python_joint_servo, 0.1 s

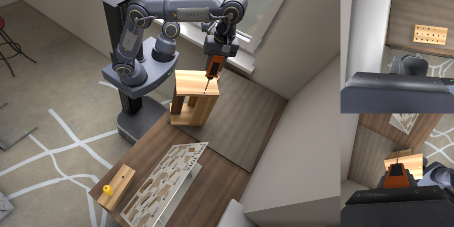R joints -40 32 -27 49 -6 106 70, 489 -118 472, 3 0 -100, -83 -56 -2, 42. L joints 33 -20 -10 135 -8 36 -36, 253 384 214, 34 2 -94, 8 -100 0, 0. Torso joints 590. Base. Camera 647 -676 970, -26 47 -84, 79 61 9
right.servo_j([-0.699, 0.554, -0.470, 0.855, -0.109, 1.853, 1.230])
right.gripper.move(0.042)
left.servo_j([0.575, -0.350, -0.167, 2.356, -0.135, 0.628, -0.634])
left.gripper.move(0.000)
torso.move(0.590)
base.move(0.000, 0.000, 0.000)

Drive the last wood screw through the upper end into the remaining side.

right.servo_j([-0.686, 0.559, -0.469, 0.889, -0.095, 1.834, 1.237])
right.gripper.move(0.032)
left.servo_j([0.575, -0.351, -0.163, 2.353, -0.136, 0.632, -0.630])
torso.move(0.589)
